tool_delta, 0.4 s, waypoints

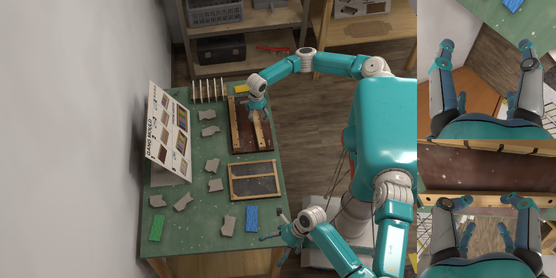R 79 1429 1106, 0 100 0, 61 -1 79, 65, tips 0 -39 123, 40 0 123, 0 40 123, -40 0 123. L 113 1361 452, -45 89 -10, 14 18 97, 126, tips 0 73 123, 73 0 123, 0 -73 123, -73 0 123. Base. Camera 1509, -9 82 56, 99 11 0

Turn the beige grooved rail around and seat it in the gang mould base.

R501499515500500501501t500500500i500500500m500500500r500500500 L499498500501500499500 B500500500
